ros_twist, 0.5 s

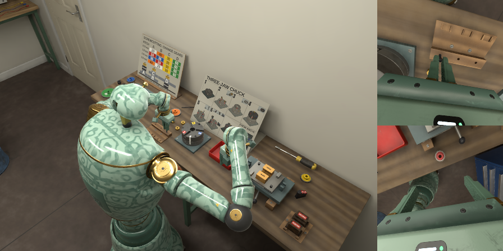R 323 -373 213, -1 0 -100, -15 -99 0, 104. L 401 146 59, 0 0 -100, -1 100 0, 8. Base. Camera -298 -771 1212, 49 51 -71, 70 -72 -3

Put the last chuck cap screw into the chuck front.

right_twist: {linear: {x: 0.000, y: 0.000, z: 0.000}, angular: {x: 0.00, y: 0.00, z: 0.00}}
right_gripper: {position: 0.104}
left_twist: {linear: {x: 0.040, y: -0.107, z: 0.165}, angular: {x: 0.00, y: 0.00, z: 0.00}}
left_gripper: {position: 0.000}
cmd_vel: {linear: {x: 0.000, y: 0.000}, angular: {z: 0.000}}
